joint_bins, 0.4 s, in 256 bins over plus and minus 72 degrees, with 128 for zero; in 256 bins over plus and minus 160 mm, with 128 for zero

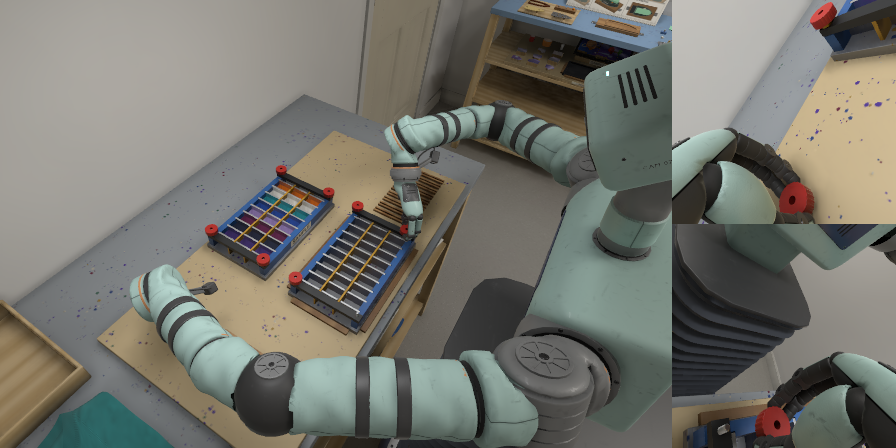R joints 67 55 -52 114 141 -97 -33, 371 -101 98, 2 1 -100, -65 76 -1, 21, tips 13 22 105, 20 56 105, 6 56 105. L joints 83 55 -88 54 116 -41 3, 694 307 30, 0 0 -100, -94 35 0, 22, tips 13 -22 105, 20 -56 106, 5 -57 105. Torso joints 222. Base. Camera 195 530 784, 34 -59 -73, -84 -54 5

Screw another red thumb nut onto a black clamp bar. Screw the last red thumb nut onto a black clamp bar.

123 133 129 130 132 124 120 21 128 128 128 128 128 128 128 128 128 128 128 128 128 128 128 128 23 128 128 128 128 128 128 128 128 128 128 128 128 128
